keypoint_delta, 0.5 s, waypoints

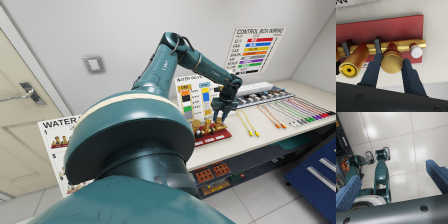R 355 165 -260, 0 100 0, 33 0 -95, 110. L 273 424 477, -1 100 -1, 100 1 -3, 34. Base. Head 71 38. Camera 533, 0 62 79, 100 0 0

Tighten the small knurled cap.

R501500500 L501499499475499465529501535 B500500500
